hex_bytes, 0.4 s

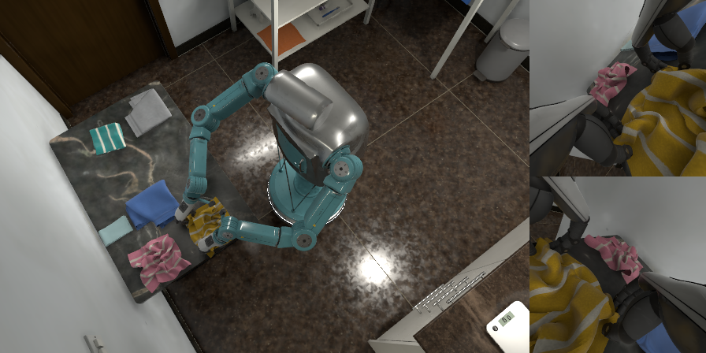R -377 1644 461, 0 100 0, -75 0 -66, 25, tips 15 23 125, 21 62 125, 4 63 125. L -275 1644 338, 1 100 0, 91 0 42, 20, tips 15 -25 124, 21 -60 125, 4 -61 125. Base. Camera 2409, -3 93 37, 100 3 0

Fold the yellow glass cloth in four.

7F97FB7F2800800800E557F98398028007B78018007C2801800800800800800800EDD7F87D080280084B80180083E800800800800
